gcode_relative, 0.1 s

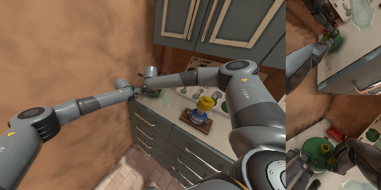R 669 -283 72, 3 -3 -100, 56 -83 4, 21, tips 16 27 124, 25 65 125, 6 64 126, -13 40 67. L 651 -145 27, 7 -9 -99, -58 81 -11, 29, tips 58 -103 74, 34 -144 95, 6 -152 102, -22 -144 97. Base. Head -16 41. Camera 128 -23 532, 73 -21 -66, -27 -96 0

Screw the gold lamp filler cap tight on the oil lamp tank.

T1 G91 G1 X0.2 Y-0.5 Z0.5 A0.1 B-0.1 C-9.0 S4.4
T1 M100 (thumb) 0.7 14.7 -5.8
T1 M100 (index) -1.1 -6.9 -2.8
T1 M100 (middle) 0.0 -6.3 -4.4
T1 M100 (ring) 0.1 0.0 -1.7
T2 G91 G1 X0.0 Y0.0 Z0.0 A0.0 B0.0 C0.0 S13.7
